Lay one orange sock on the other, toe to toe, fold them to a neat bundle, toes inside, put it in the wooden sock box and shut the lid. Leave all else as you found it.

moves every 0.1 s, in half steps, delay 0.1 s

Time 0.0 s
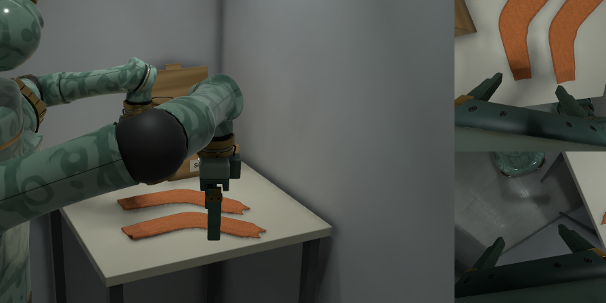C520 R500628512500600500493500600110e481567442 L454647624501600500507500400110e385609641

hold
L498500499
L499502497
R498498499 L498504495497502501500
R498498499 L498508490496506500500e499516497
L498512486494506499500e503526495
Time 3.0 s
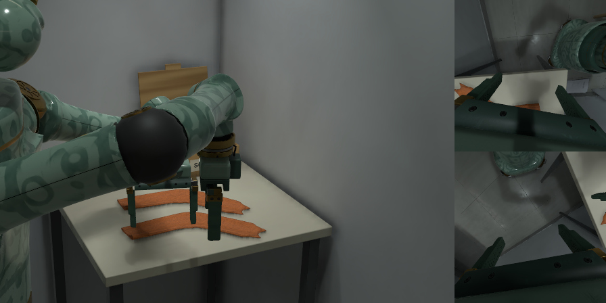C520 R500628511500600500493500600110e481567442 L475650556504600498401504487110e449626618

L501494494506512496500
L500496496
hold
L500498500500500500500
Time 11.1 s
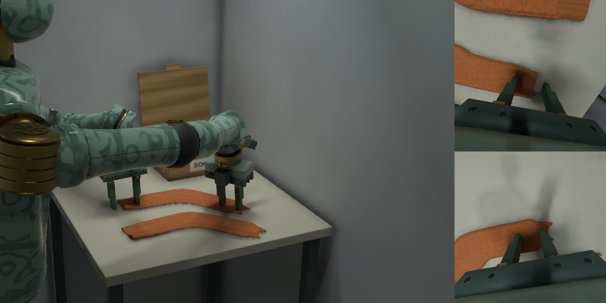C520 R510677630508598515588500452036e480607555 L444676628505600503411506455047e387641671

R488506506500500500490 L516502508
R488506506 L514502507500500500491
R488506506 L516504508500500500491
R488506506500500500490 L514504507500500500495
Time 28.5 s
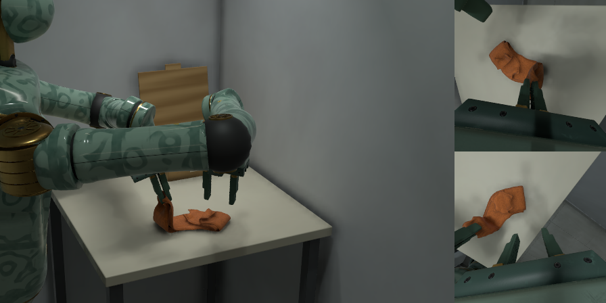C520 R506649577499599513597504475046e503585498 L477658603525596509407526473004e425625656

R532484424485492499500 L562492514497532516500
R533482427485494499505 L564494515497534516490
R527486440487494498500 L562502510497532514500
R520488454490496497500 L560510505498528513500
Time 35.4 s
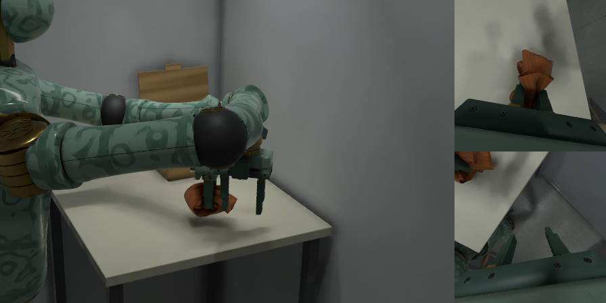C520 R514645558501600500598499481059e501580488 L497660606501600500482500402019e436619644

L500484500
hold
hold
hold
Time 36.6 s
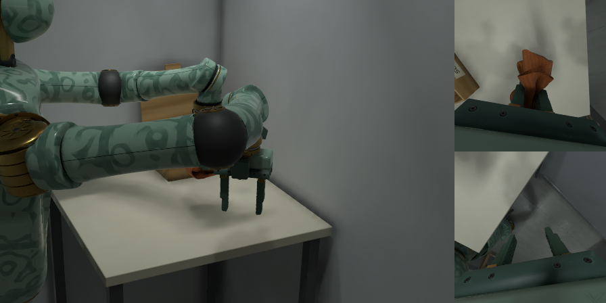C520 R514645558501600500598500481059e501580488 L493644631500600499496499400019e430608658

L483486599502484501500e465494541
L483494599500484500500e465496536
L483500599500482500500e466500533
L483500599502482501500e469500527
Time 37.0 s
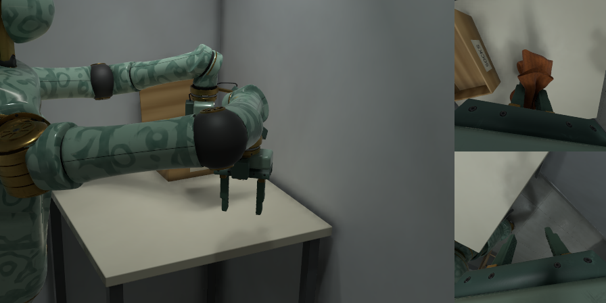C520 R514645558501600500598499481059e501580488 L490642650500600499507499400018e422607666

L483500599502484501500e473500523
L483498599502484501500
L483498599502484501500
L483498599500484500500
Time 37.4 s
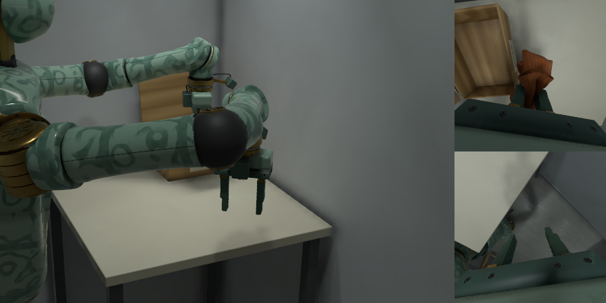C520 R514645558501600500598499481059e501580488 L487643671499600500519500402018e417606671

L483498599501482498500
L483498599503482499500
L484498592502484501500
L488500581502486501500
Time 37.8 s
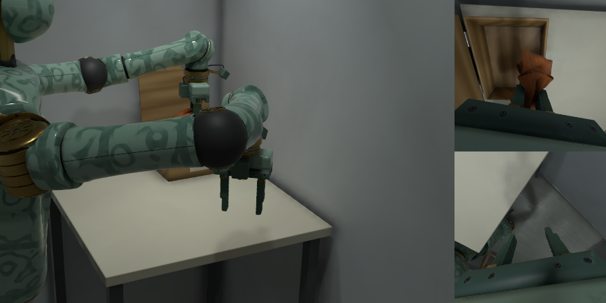C520 R514645558501600500598499481059e501580488 L483643695499600499532500405018e416604672

L491498560503490499500
L493498537503494499500
L497498516
hold
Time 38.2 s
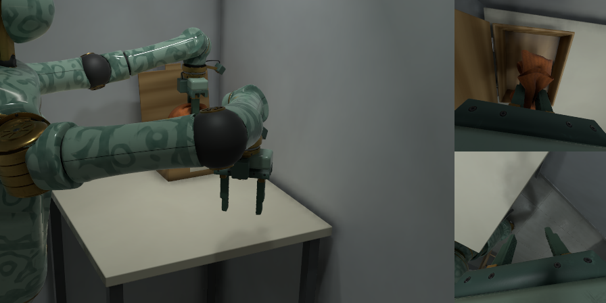C520 R514645558501600500598499481059e501580488 L482643702499600500536500407018e418602670

hold
hold
hold
L500510500
L500526500
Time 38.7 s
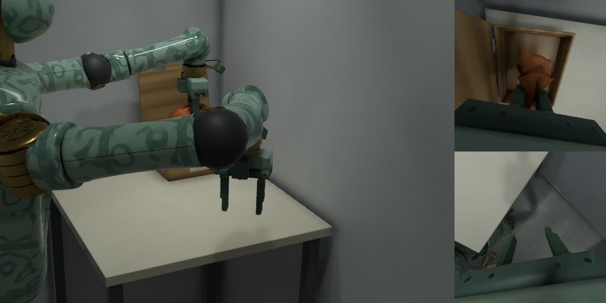C520 R514645558501600500598499481059e501580488 L482643702500600500536500407018e418602670

L499548497
L499564497
L498572499
L498572499
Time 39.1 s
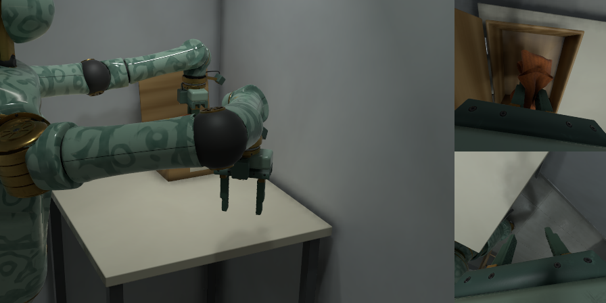C520 R514645558501600500598499481059e501580488 L482654701499600500536500407018e417609670

L499572497
L499568497
L498552499
L498534499499500497540
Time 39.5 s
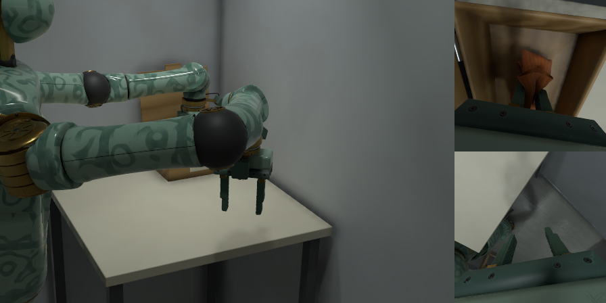C520 R514645558501600500598499481059e501580488 L482670701499600500536500407018e418615668

L498514499499500497540
L500500500500500500540
L500496500500500500533
hold
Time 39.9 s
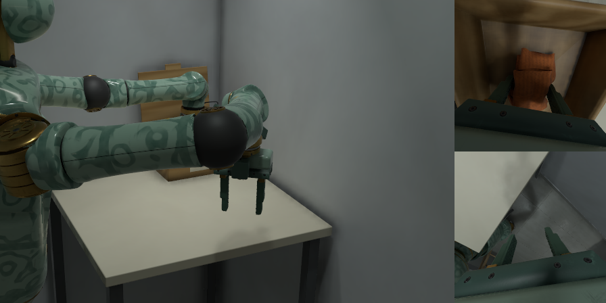C520 R514645558501600500598499481059e501580488 L482673701500600500536500407082e418616668

hold
hold
hold
hold
L498482499
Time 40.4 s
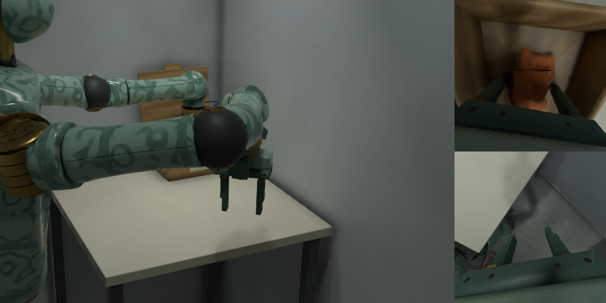C520 R514645558501600500598499481059e501580488 L482672701500600499536499407090e418616668

L498462499502500501500
L498436499
L498416499500500500497
L496406503504498502500
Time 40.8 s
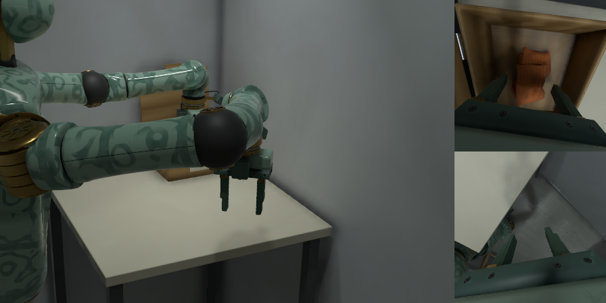C520 R514645558501600500598499481059e501580488 L482658701500600501536501407087e416611670

L493402510509498504492
L487404523516496508500
L481404535523494511490
L477404542529494514500
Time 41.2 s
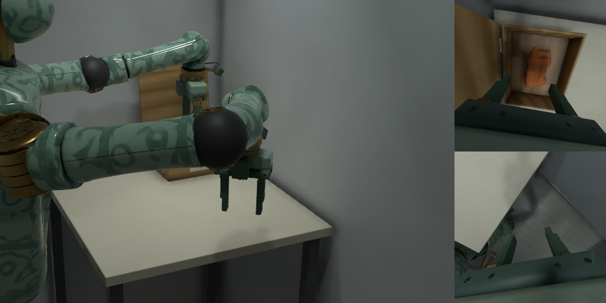C520 R514645558501600500598499481059e501580488 L479637707494599515539516409069e417601671

L476402544531494515490
L475400543531492515500
L475400543531492515491
L475404543531494515500
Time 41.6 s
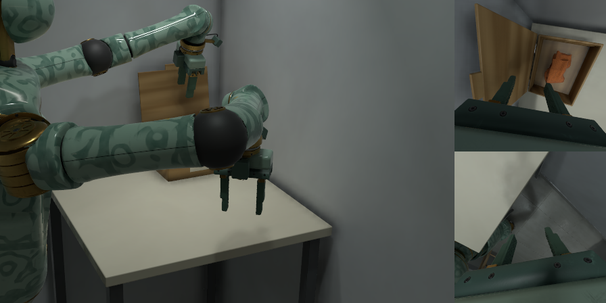C520 R514645558501600500598499481059e501580488 L473616717482592536541540418050e421590669

L475406541529494514496
L483426532523494511500
L488450521516496508500
L495476511509498504500
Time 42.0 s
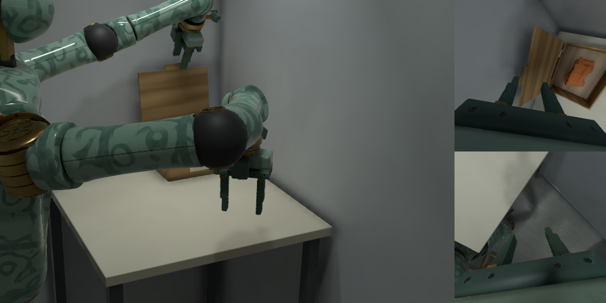C520 R514645558501600500598499481059e501580488 L470603723474584547540554426046e425580663

L498492504
hold
hold
L496508505
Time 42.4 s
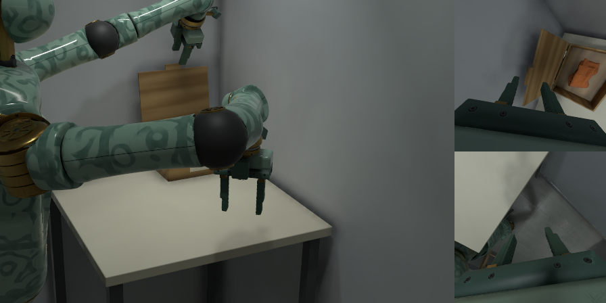C520 R514645558501600500598499481059e501580488 L470602723474584548540555427046e425579662

L494518508
L491528514
L489532517
L489534519
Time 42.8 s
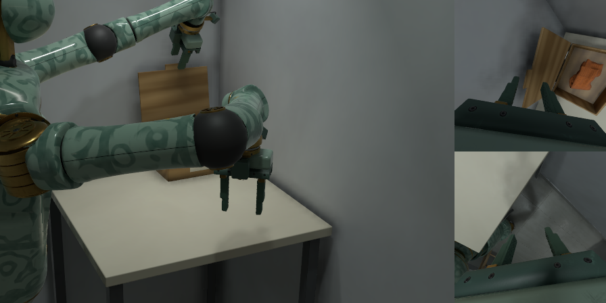C520 R514645558501600500598499481059e501580488 L468607726473583548540555427046e423583666

L489532517
L493528510
L497522501
L507516481
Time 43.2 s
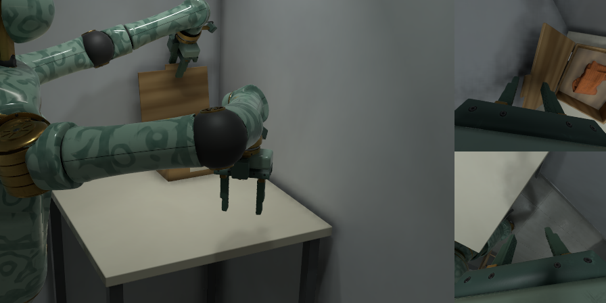C520 R514645558501600500598499481059e501580488 L467614728473584548540555427046e421587668

L517510464
L527508449502502501500e504510497
L531508440504500502500
L534510434504500502500
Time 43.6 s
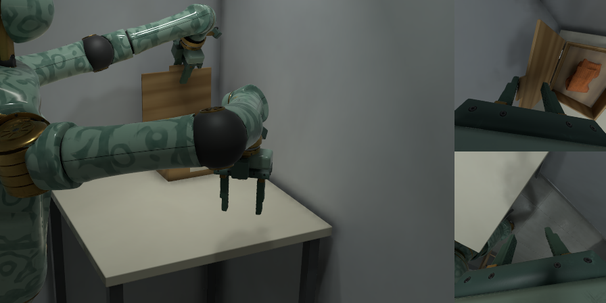C520 R514645558501600500598499481059e501580488 L472616718473582550539557428046e421590668

L536510431e519498485
L536514431504500502500e518484482
L534518434505500503500e522480477
L533532436505500503500e526494475
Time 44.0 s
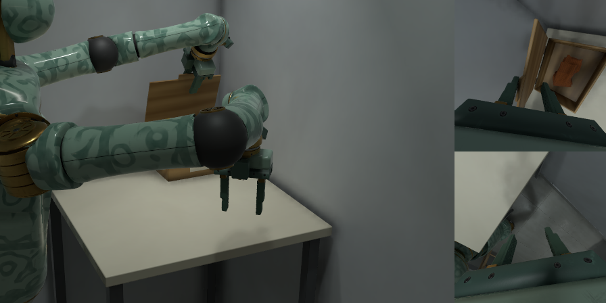C520 R514645558501600500598499481059e501580488 L480619704472580553538560430046e425588664

L531548440504500502506e527512476
L526564446503500504500
L523570453504500502505
L518570462504500502500
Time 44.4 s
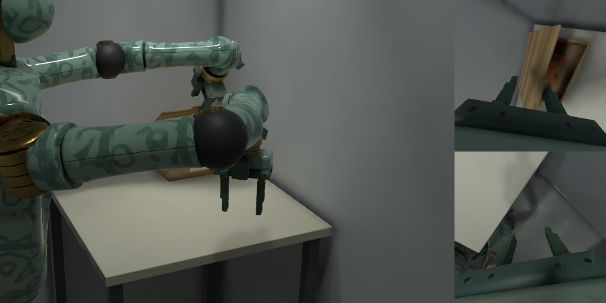C520 R514645558501600500598500481059e501580488 L487632692470578556537563432057e431593659

L515570469502500501503
L510566478
L507558486500500500500
L503546490
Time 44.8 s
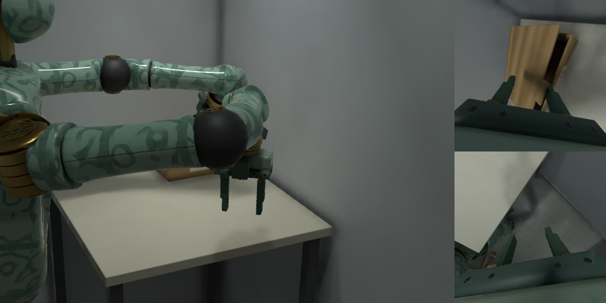C520 R514645558501600500598499481059e501580488 L489646687469577556537564433060e434601654

L502536492
L502524496
L501518498
L498510499
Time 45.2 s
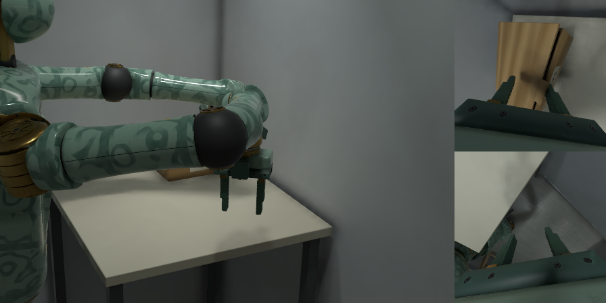C520 R514645558501600500598499481059e501580488 L490653686469577556537564433060e435605653

L498506499
L498506499
L498506499
L500506500
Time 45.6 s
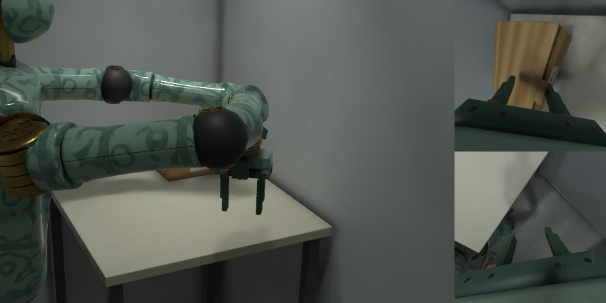C520 R514645558501600500598499481059e501580488 L490655686469577556537564433060e435605653

L500506500
L498506499
L497504501
L497504501
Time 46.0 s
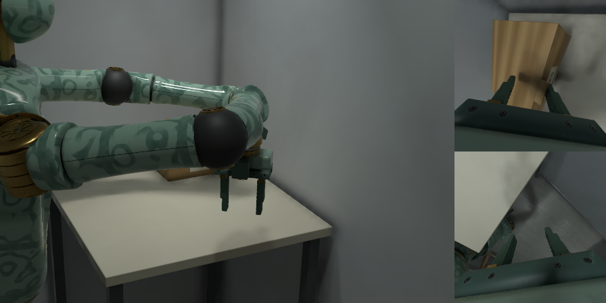C520 R514645558501600500598499481059e501580488 L490656686469577556537564432060e435606652

L497506501
L498506499
L500504500
L500504500
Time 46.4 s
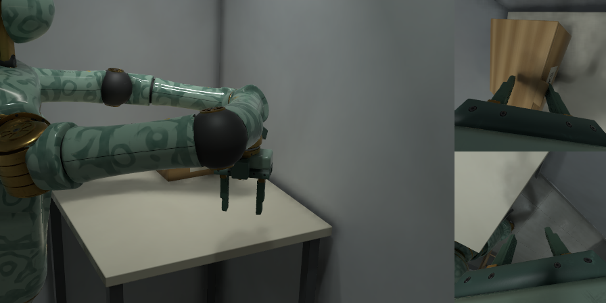C520 R514645558501600500598499481059e501580488 L490658686469577556537564433060e435607652

hold
hold
L498500499
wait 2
L504498491
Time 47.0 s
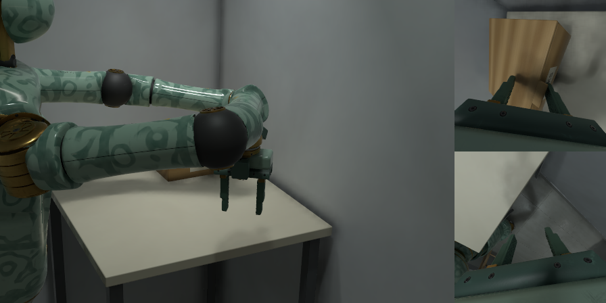C520 R514645558501600500598499481059e501580488 L490658686469577556537564433060e435607652

L509496482
L516492468
L519486456502500501504
L512464452
